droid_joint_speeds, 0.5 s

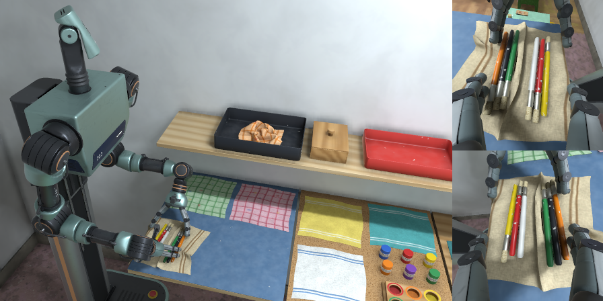R joints -21 -7 109 35 -93 -1, 289 -50 810, -5 67 -74, 100 0 -6, 126, tips 0 -75 146, 12 74 147, -12 74 147. L joints -20 -6 109 36 -93 0, 293 56 809, -4 -67 -74, -100 -1 6, 126, tips 0 75 146, 12 -74 147, -12 -74 147. Torso joints 781. Base. Camera 759 -1010 1975, -19 80 -56, 97 24 2

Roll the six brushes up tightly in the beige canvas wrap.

[0.02, 0.05, -0.03, 0.15, 0.03, -0.01, 0.00, 0.000, 0.000, 0.000, 0.000, 0.000, 0.000, 0.000, 0.000, 0.000, 0.00, 0.00, 0.02, 0.02, 0.04, -0.04, 0.00, 0.000, 0.000, 0.000, 0.000, 0.000, 0.000, 0.000, 0.000, 0.000, 0.000, 0.000, 0.000, 0.000]
